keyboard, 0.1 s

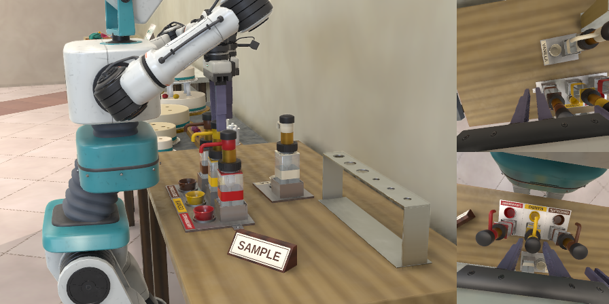R -34 330 1545, 0 100 0, -23 0 97, 53. L -14 342 1744, 0 100 0, 23 0 -97, 16. Base. Camera 1364, -1 25 97, 100 3 0

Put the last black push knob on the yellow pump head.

R> z3
